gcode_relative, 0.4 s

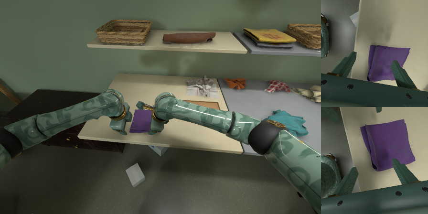R 490 84 917, 28 33 -90, 96 0 29, 80. L 478 206 916, 28 1 -96, 96 0 28, 80. Base. Head 6 46. Camera 136 8 1406, 69 7 -72, 10 -99 0

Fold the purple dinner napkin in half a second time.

T1 G91 G1 X-21.4 Y-0.7 Z-5.5 A0.9 B-9.8 C0.3 S99.6
T2 G91 G1 X-9.8 Y-3.9 Z-5.4 A-0.9 B-10.7 C0.2 S100.0
